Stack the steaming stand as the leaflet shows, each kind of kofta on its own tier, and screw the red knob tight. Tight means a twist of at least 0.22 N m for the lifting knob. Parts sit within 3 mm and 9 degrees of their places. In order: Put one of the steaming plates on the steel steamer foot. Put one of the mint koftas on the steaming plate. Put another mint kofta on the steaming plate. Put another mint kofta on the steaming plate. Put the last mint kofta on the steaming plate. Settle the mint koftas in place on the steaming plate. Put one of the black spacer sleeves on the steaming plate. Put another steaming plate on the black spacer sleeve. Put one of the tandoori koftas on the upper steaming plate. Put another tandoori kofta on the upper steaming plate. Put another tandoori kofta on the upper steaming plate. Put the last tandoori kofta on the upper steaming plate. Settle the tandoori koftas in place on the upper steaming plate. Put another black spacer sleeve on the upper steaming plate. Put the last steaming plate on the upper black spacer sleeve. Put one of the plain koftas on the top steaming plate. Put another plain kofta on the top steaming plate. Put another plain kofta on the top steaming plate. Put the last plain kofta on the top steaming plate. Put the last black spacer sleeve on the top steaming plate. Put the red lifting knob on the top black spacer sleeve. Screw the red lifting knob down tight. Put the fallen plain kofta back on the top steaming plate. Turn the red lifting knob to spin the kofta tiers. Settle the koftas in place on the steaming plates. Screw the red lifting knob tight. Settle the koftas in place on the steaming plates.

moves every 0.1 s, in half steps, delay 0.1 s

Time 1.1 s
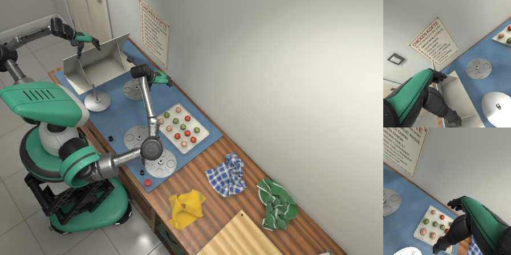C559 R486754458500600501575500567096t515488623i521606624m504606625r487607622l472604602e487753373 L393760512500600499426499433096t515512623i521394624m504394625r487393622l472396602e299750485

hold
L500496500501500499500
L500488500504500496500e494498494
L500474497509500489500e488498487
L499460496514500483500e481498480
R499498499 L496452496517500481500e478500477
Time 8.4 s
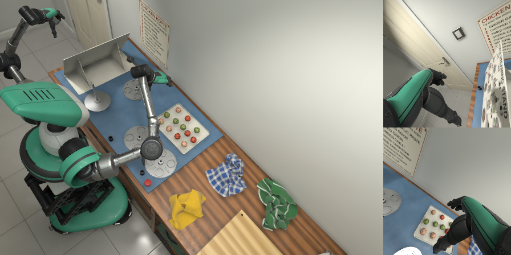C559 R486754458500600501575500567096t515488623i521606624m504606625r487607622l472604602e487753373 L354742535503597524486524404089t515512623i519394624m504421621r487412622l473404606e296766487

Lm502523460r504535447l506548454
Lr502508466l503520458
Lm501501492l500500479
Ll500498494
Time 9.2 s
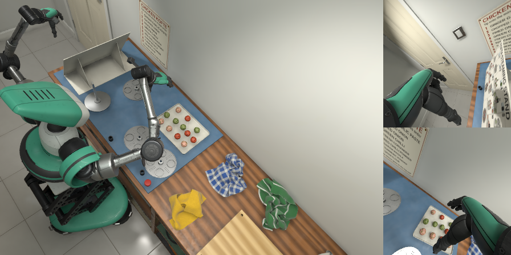C559 R488755456500600501574499568096t515488623i521606624m504606625r487607622l472604602e488754372 L353743536504597523487523404063t515508624i515405626m506456574r490460566l479461560e296766486

R539524407506494494500e522528393 L458532554492500489500t500490500i500510500
R541522383507504493500e517538376 L458528551490498487500i500511500
R535516372509512492500 L468520539495498489500t500497498i500505500
R528512365506520492500 L483510522496498493500t500492500i500505500
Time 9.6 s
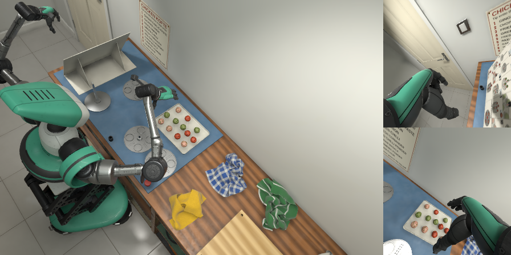C559 R495759438505600506573492568096t515488623i521606624m504606625r487607622l472604602e492759351 L346749546511598518489519402043t515496625i515419626m506456574r490460566l479461560e289766478

R524506363506526492500 Lt500489500
R524504363506528492500 Lt500498500i500504500
R524504363506530492500 Lt500487499i501516498m500500498r500500498l500500498
R524504363503530492500 Lt500499500i500501500m500500501r499500500l500500499
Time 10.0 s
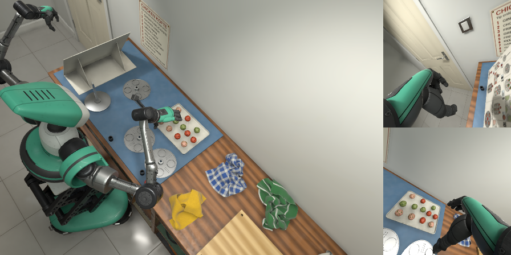C559 R501761411513599510583484554096t515488623i521606624m504606625r487607622l472604602e488764325 L344750548513598516490518402034t515488625i515423626m506456574r490460566l479461560e288766477

R523502365503530492500 Lt500497500i500496500m500500501r500500501
R520500373502528493500 Lt500501500r500500501l500500501
R518498386500526494500
R513498413500520497500
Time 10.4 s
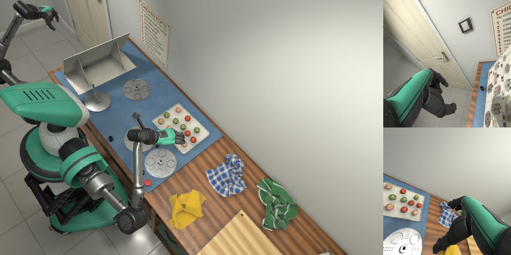C559 R505762384521597509590477536096t515488623i521606624m504606625r487607622l472604602e474768302 L344749548513598517490518402030t515484625i515423625m506456575r490460566l479461559e288766477

R510498441500514497500
R505498470499508499500
hold
hold
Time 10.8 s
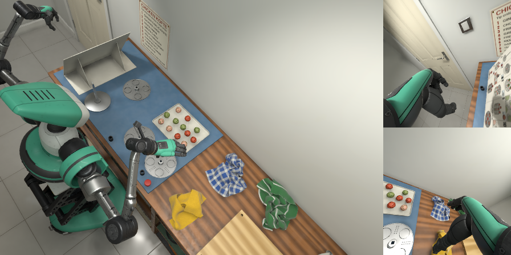C559 R507761373523597507593476528096t515488623i521606624m504606625r487607622l472604602e464769293 L344749548513598517490518402029t515484624i515422625m506456575r490460566l479461560e288766477

R500500500500500500500
hold
hold
B500498500
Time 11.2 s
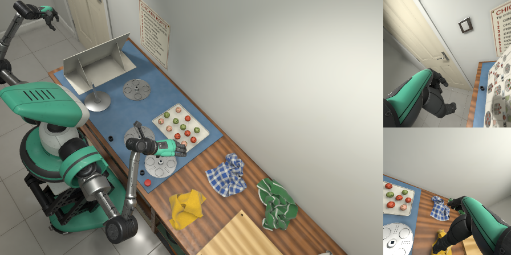C559 R507761373523597507593476528096t515488623i521606624m504606625r487607622l472604602e464769293 L344749548513598517490518402029t515484624i515422625m506456575r490460566l479461560e288766477

B499492500
B497483500
B496472500
B495463500
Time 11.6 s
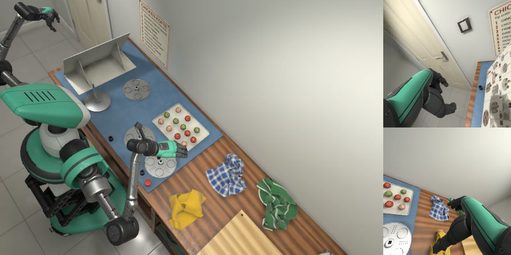C559 R509761371523597506593476528096t515488623i521606624m504606625r487607622l472604602e466769290 L346750545513598516490517402029t515484624i515422625m506456575r490460566l479461560e289766474

B494455500
B493450500
B492445500
B492443500
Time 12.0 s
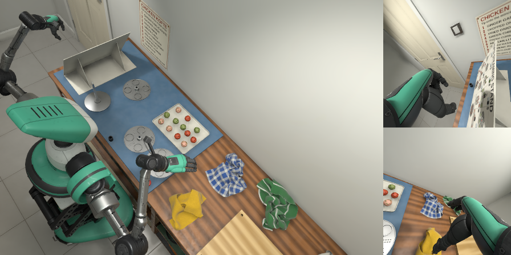C559 R520761354523597507593476528096t515488623i521606624m504606625r487607622l472604602e476769276 L357750529513598517490518402029t515484624i515422625m506456575r490460566l479461560e299766460

B492443499
B493446499
B493450500
B494455500
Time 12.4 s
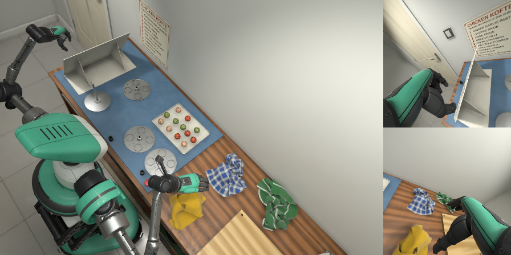C559 R533762335523597507593476528096t515488623i521606624m504606625r487607622l472604602e488769257 L370749509512598517490518402029t515484624i515422625m506456575r490460566l479461560e312766441

B495463500
B496472500
B497483500
B499492500
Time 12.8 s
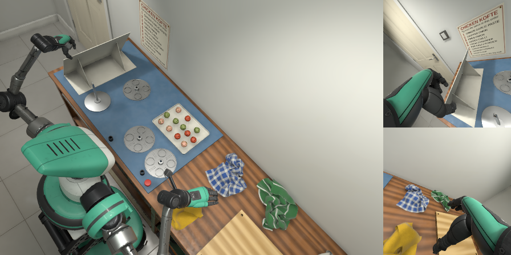C559 R541762323523597507593476528096t515488623i521606624m504606625r487607622l472604602e497769244 L378749497512598517490518402029t515484624i515422625m506456575r490460566l479461560e320766429

hold
B500499500
B499498500
B499496500
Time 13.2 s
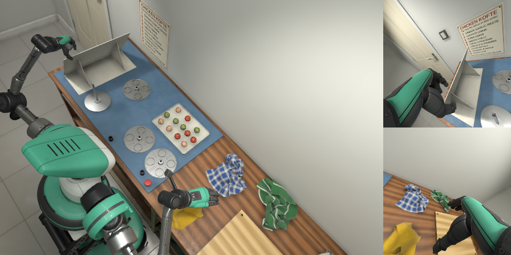C559 R541761323523597507593476528096t515488623i521606624m504606625r487607622l472604602e498769242 L378750498513598516490518402029t515484624i515422625m506456575r490460566l479461560e322766427

B499496500
B499495500
B499494500
B500493500
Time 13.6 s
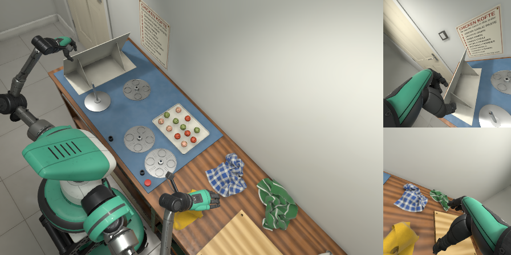C559 R542761321523597507593476528096t515488623i521606624m504606625r487607622l472604602e499769241 L379749495513598517490518402029t515484624i515422625m506456575r490460566l479461560e322766425

B499493500
B499492500
B499490500
B499490500
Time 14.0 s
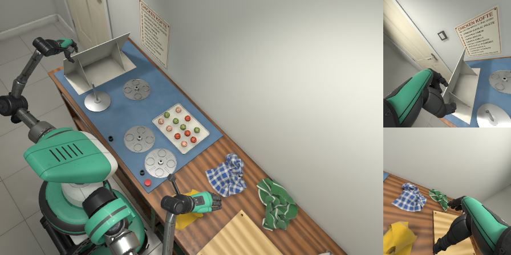C559 R544761318523597507593476528096t515488623i521606624m504606625r487607622l472604602e501769238 L381749493513598517490518402029t515484624i515422625m506456575r490460566l479461560e324766423

B498490500
B498490500
B499489500
B499488500
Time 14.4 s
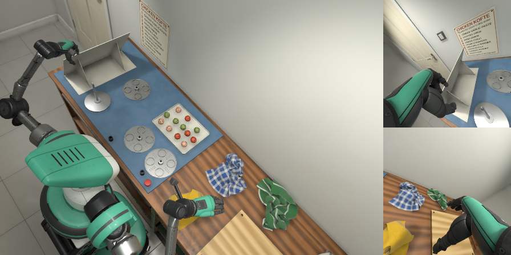C559 R546761315523597507593476528096t515488623i521606624m504606625r487607622l472604602e503769235 L383749489513598517490518402029t515484624i515422625m506456575r490460566l479461560e326766419

B498488500
B498488500
B498489500
B499489500
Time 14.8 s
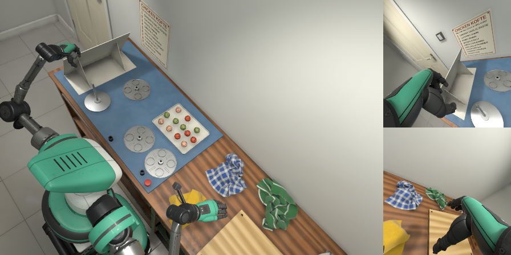C559 R549761311523597507593476528096t515488623i521606624m504606625r487607622l472604602e505769231 L386749485513598517490518402029t515484624i515422625m506456575r490460566l479461560e329766415

B498489500
B499489500
B498489500
B499489500
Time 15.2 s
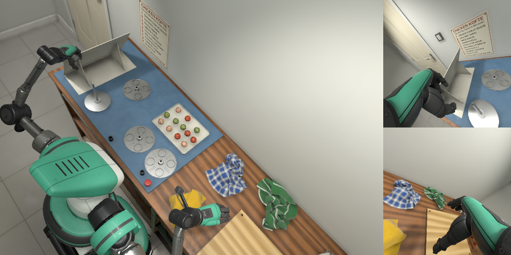C559 R551761307523597507593476528096t515488623i521606624m504606625r487607622l472604602e508769227 L388749482513598517490518402029t515484624i515422625m506456575r490460566l479461560e331766412

B498490500
B499491500
B499492500
B499492500
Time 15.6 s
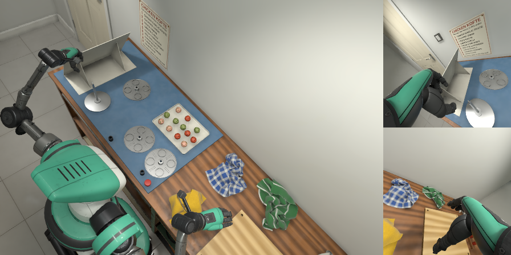C559 R553761304523597507593476528096t515488623i521606624m504606625r487607622l472604602e510769224 L391749478513598517490518402029t515484624i515422625m506456575r490460566l479461560e334766408

B499493500
B499494500
B499495500
B499496499
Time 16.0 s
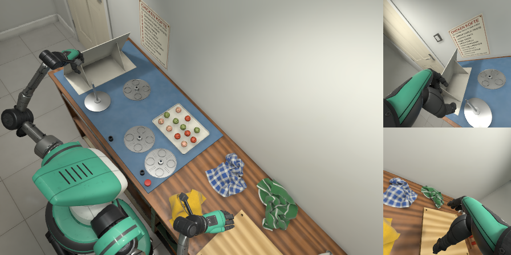C559 R555762301523597507593476528096t515488623i521606624m504606625r487607622l472604602e512769222 L392749476512598517490518402029t515484624i515422625m506456575r490460566l479461560e335766406

B500497500
B500498500
hold
hold
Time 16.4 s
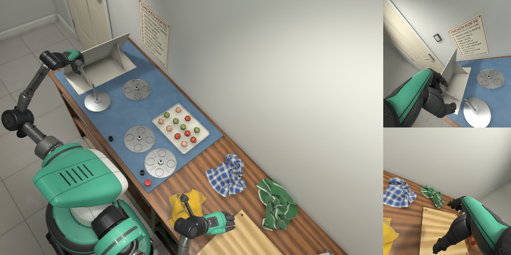C559 R556762300523597507593476528096t515488623i521606624m504606625r487607622l472604602e513769220 L393749475513598517490518402029t515484624i515422625m506456575r490460566l479461560e336766405

hold
hold
hold
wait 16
L500518511497502497500
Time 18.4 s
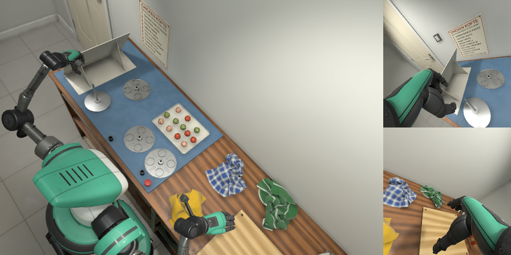C559 R555761300523597507593476528096t515488623i521606624m504606625r487607622l472604602e513769220 L393749475513598517490518402029t515484624i515422625m506456575r490460566l479461560e336766405

L500540523495506491500
L495572535489508486500
L489594544485510478500
L479616542482510476500
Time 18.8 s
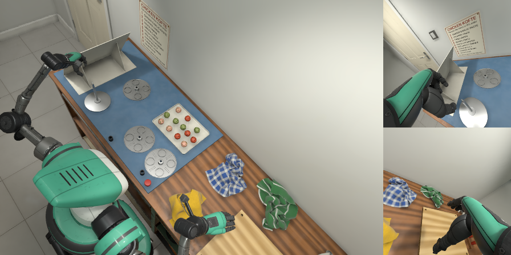C559 R555762300523597507593476528096t515488623i521606624m504606625r487607622l472604602e513769220 L393760480519598511487513402029t515484624i515422625m506456575r490460566l479461560e334766401

L470626535482510473500
L464624520482504476500
L463610511485500478500e481524463
L469582502489496486500
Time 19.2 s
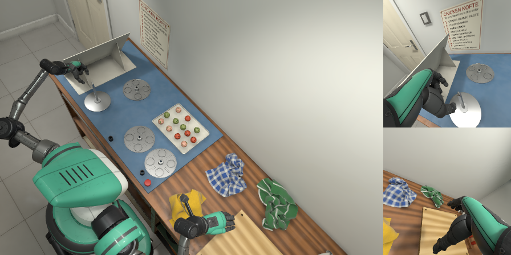C559 R555761300523597507593476528096t515488623i521606624m504606625r487607622l472604602e513769220 L387784485536593497484503401029t515484624i515422625m506456575r490460566l479461560e329769393

L476554498493496490500
L489526497
L496508498
L501500499500500500500
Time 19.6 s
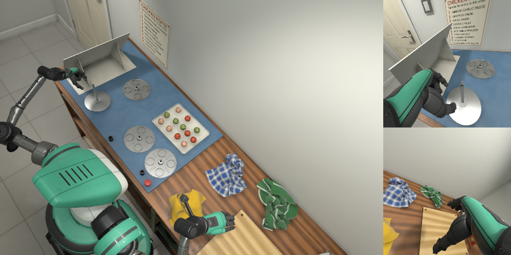C559 R555761300523597507593476528096t515488623i521606624m504606625r487607622l472604602e512769220 L383794485542591494486500401029t515484624i515422625m506456575r490460566l479461560e327772388

hold
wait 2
L507482507500502500500
L517462512500504500500
L541446508500506500500
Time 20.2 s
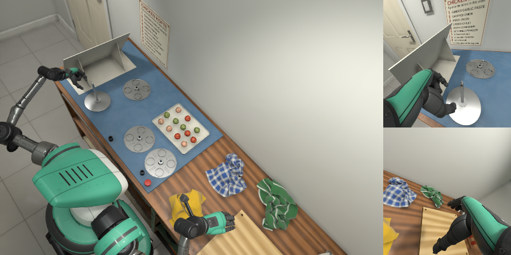C559 R555761300523597507593476528096t515488623i521606624m504606625r487607622l472604602e512769220 L384793485542591494485500401029t515484624i515422625m506456575r490460566l479461560e327772389

L565444499500508500500
L595460481500510500500
L614480463500510500500
L623502446500508500500e514500523
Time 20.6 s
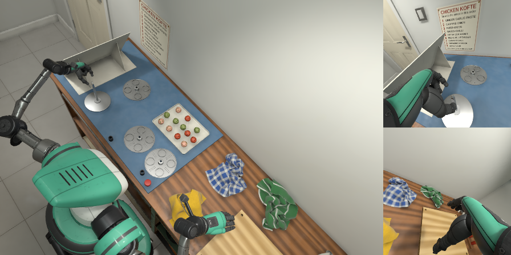C559 R555761300523597507593476528096t515488623i521606624m504606625r487607622l472604602e512769220 L396783485542591492480500402029t515484624i515422625m506456575r490460566l479461560e331770396

L622514439500506500500e514502523
L617526435e515502524
L615530435500504500500
L612536432500504500500
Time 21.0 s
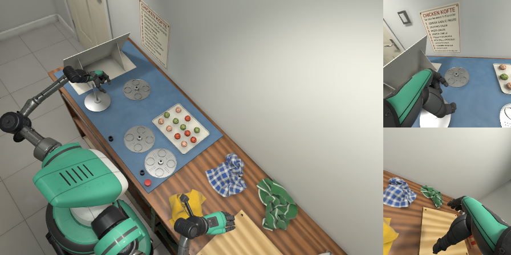C559 R556761300523597507593476528096t515488623i521606624m504606625r487607622l472604602e512769220 L421785474541591490476500403029t515484624i515422625m506456575r490460566l479461560e334770401

L612540429499504499500
L610542427
L608542427500502500500
L605542424
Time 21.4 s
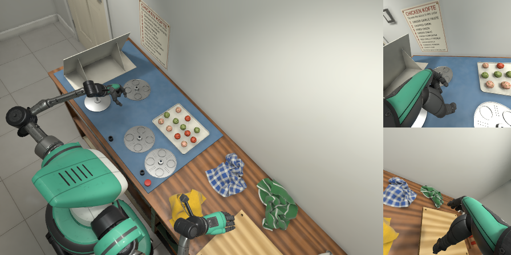C559 R555762300523597507593476528096t515488623i521606624m504606625r487607622l472604602e512769220 L443793459541591489474500404029t515484624i515422625m506456575r490460566l479461560e339769409

L603544423500500500500
L601544420
L599544419500498500500
L595544414500496500500
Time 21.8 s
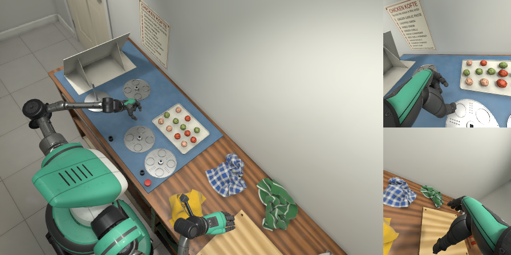C559 R555761300523597507593476528096t515488623i521606624m504606625r487607622l472604602e512769220 L464802444540591489473500404029t515484624i515422625m506456575r490460566l479461560e353771421

L591546407500496500500
L584544400500496500500e619528544
L576542394500496500500
L565538388500496500500
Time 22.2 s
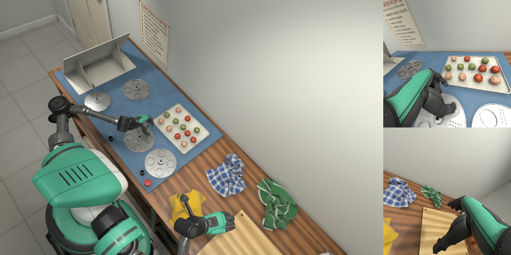C559 R555761300523597507593476528096t515488623i521606624m504606625r487607622l472604602e512769220 L483811425541591490476500403029t515484624i515422625m506456575r490460566l479461560e376778432

L556536382
L542532385e619526494
L529526395e604520487
L516516418
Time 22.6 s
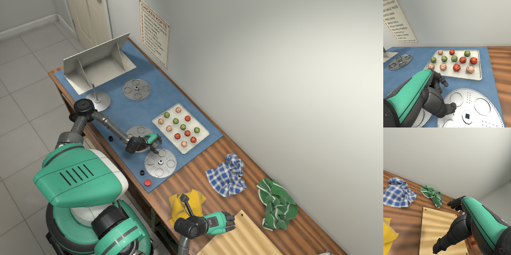C559 R556761300523597507593476528096t515488623i521606624m504606625r487607622l472604602e513769220 L494818402541591490477500403029t515484624i515422625m506456575r490460566l479461560e401784434

L508512445
L502506473
hold
hold
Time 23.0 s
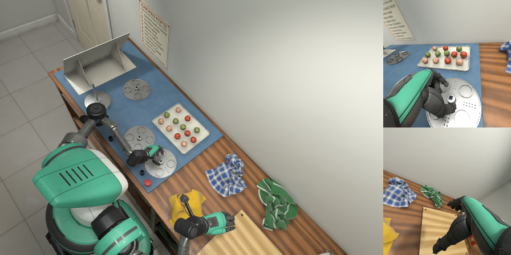C559 R556762300523597507593476528096t515488623i521606624m504606625r487607622l472604602e512769220 L497821390541591491477500403029t515484624i515422625m506456575r490460566l479461560e413787431

hold
hold
L500518503
L500536503t500496500i500503500
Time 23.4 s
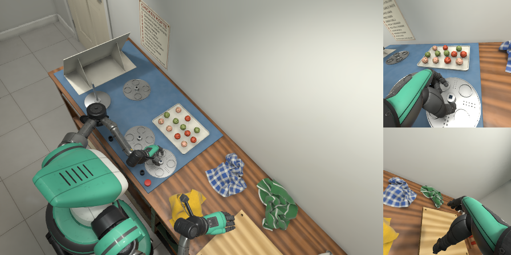C559 R555761300523597507593476528096t515488623i521606624m504606625r487607622l472604602e512769220 L497821390541591490477500403029t515484624i515422625m506456575r490460566l479461560e413787431

L500546503t500494500i500505500
L500540503t500494500
L500526503t500495500i500505500
L499512501t500496500i500505500
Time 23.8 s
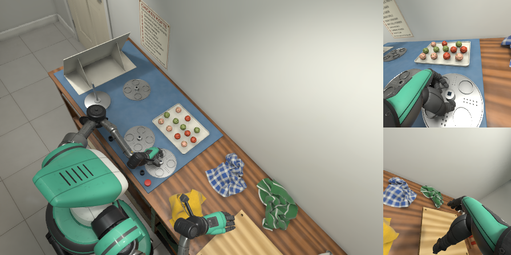C559 R555761300523597507593476528096t515488623i521606624m504606625r487607622l472604602e512769220 L497830390541591490477500403022t515478624i515427625m506456575r490460566l479461560e412790431

Lt500496500i500505500
Lt500496500i500505500
Lt500496500i500505500
Lt499500500i500505500
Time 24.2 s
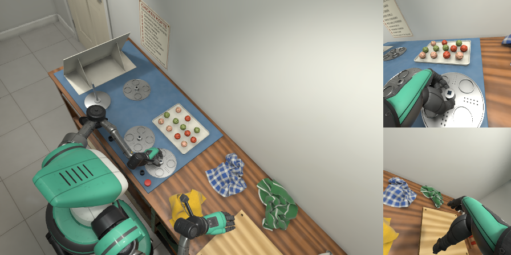C559 R555761300523597507593476528096t515488623i521606624m504606625r487607622l472604602e512769220 L497830390541591490477500403015t515474625i516433625m506456575r490460566l479461560e411791431

Lt500499500i500501500
Lt501492498i501507498m500500498r500500499l500500499
Lt502484496i502514496m500500497r500500497l501500497
Lt501480494i502517494m500500497
Lm500500497r500500497
L499488501t501481494i502518494m500500497r500500497l501500498e500488503
L500468506t502481494m500500497l500500498e500480506
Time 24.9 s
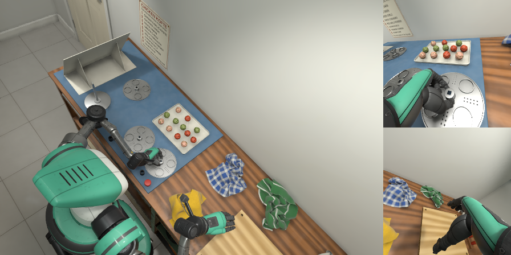C559 R555761300523597507593476528096t515488623i521606624m504606625r487607622l472604602e512769220 L497830390541591490477500403012t515472624i515435625m507456571r490460563l479461557e411791431

L497444525m500500497r500500497l500500498e483470511
L490428554m500500497r500500497l500500498e457464516
L481424584501502499500e423458518
L471430605m500500497r500499497l500499498e398460515
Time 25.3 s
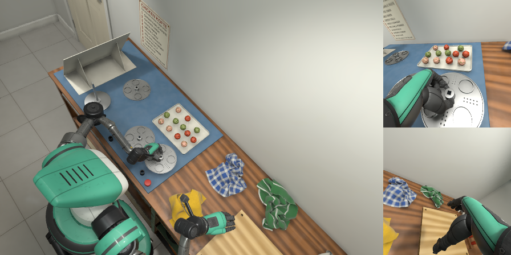C559 R556762300523597507593476528096t515488623i521606624m504606625r487607622l472604602e513769220 L496821396541591490477500403011t515472624i515435625m507456567r490460560l479461554e408785433

L459438617499506499500e377464504
L445446616499510499500m500500497l500499498e369468490
L430450609500512500500e360470479
L416452597501514499500i503518494m500499498r499499499l500499499e359472463
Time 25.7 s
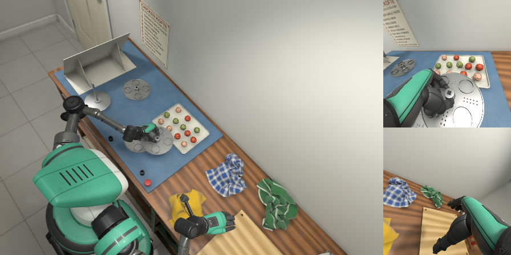C559 R556761301523597507593476528096t515488623i521606624m504606625r487607622l472604602e512769220 L489809418541590488473500404011t515472624i515435625m507456564r490459557l478460552e384778434

L405452589501516499500e361470448
L395452578500516500500
L390452573500514500500r500498499
L388454568500510500500
